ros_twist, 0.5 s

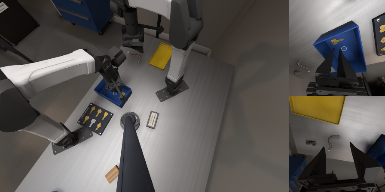R 324 -235 140, 0 -3 -100, -87 49 -2, 75. L 169 -16 62, 10 -6 -99, 7 100 -6, 15. Camera -110 -25 619, 32 -16 -93, -45 -89 0

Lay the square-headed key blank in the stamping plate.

right_twist: {linear: {x: 0.000, y: 0.000, z: 0.000}, angular: {x: 0.00, y: 0.00, z: 0.00}}
right_gripper: {position: 0.075}
left_twist: {linear: {x: -0.019, y: 0.014, z: -0.001}, angular: {x: 0.07, y: -0.09, z: -1.62}}
left_gripper: {position: 0.015}
